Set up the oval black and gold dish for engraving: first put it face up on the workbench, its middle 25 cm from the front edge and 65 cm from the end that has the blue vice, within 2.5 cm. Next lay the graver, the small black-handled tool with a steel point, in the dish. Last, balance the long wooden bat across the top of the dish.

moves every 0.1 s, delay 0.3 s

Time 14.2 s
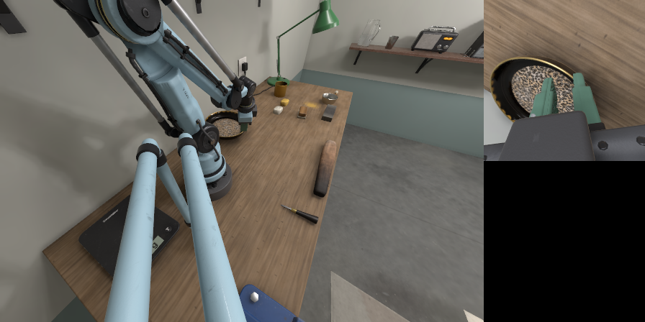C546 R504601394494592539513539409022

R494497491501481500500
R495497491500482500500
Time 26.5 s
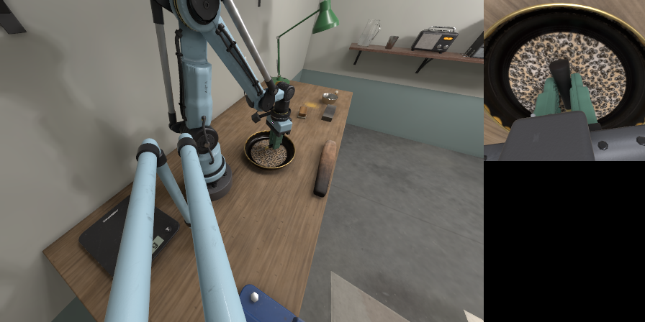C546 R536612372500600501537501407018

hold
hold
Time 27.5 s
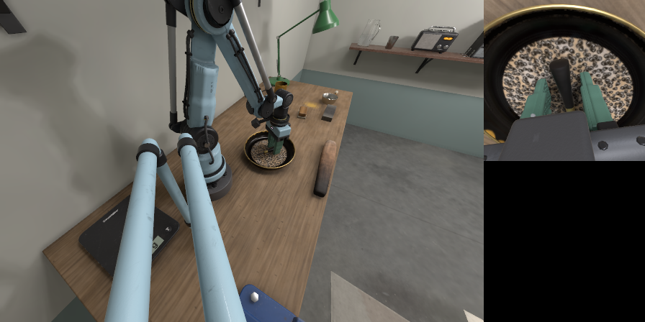C546 R536614372500600501537501407038

R543488481499482500500
R549496478499480500500
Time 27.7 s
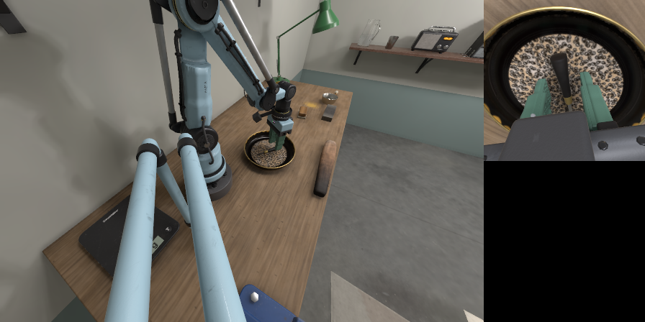C546 R539605371500600501541501409050

R550498478500479500500
R551498478500479499500
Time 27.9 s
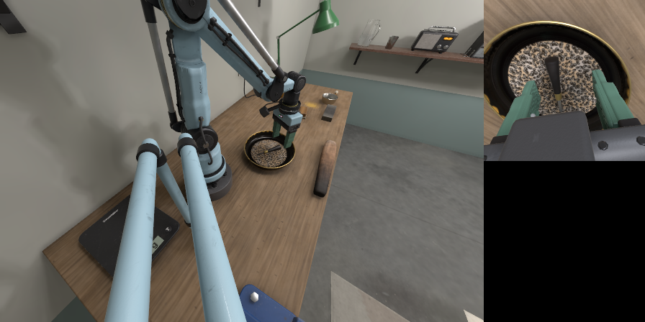C546 R543601369500600501548501412071

R550498478500480499500
R548498478499481499500
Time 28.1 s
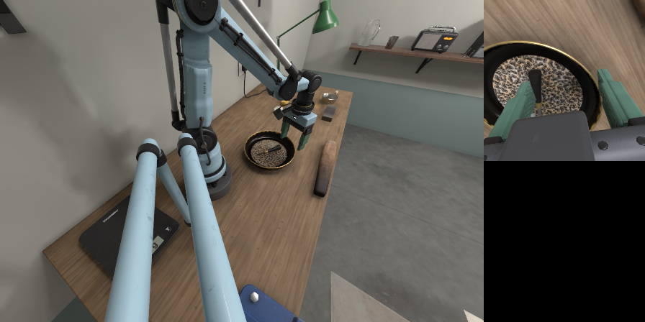C546 R553600365499600500559501419077

R545498480500482499500
R535499485500485499500
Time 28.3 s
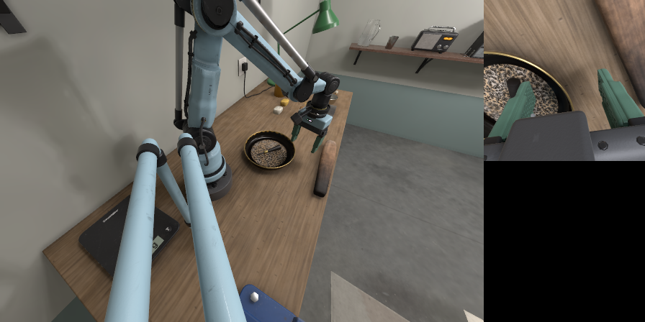C546 R563599360499600501570501429077

R524499490500490499500
R512500495499495499500
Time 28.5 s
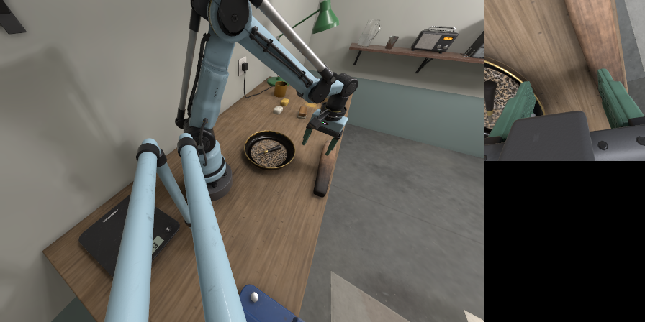C546 R573599356499600500579501439077

R505500498
R501500500500500500500
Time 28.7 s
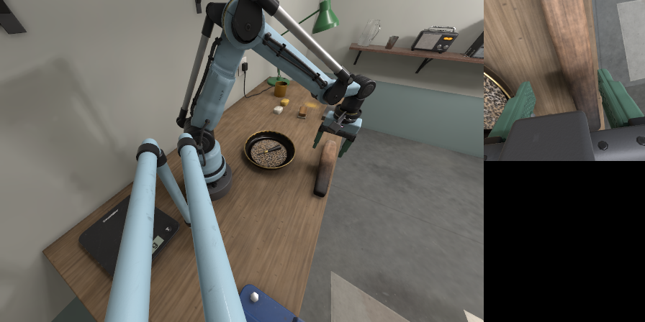C546 R581599352500600501586501449077

R500500500
hold
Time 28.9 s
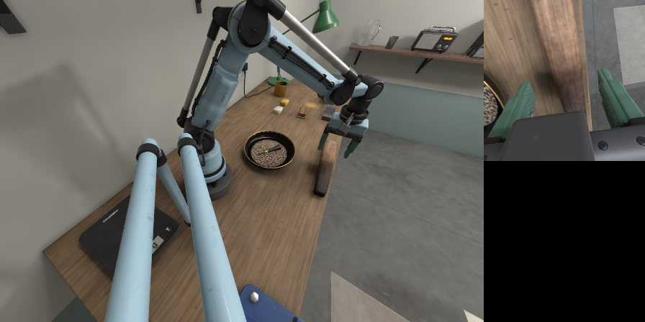C546 R584599351500600500588500452077

R499506500
R499518501
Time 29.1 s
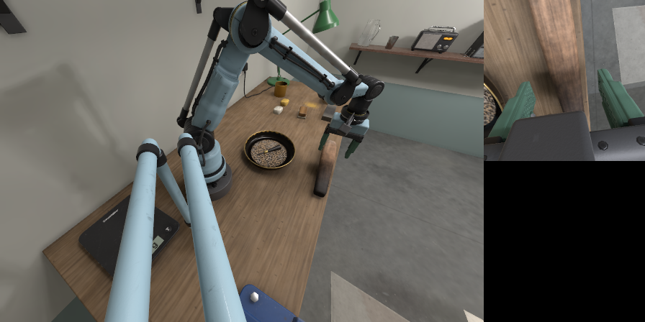C546 R584599351500600500588500452077

R499527501500499500500
R500531501
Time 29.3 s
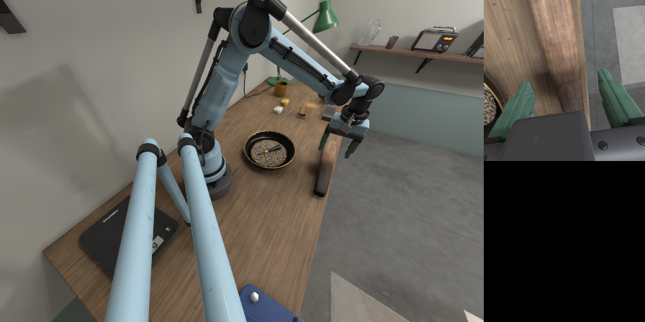C546 R584599351500600500588500452077

R500529501
R500526501
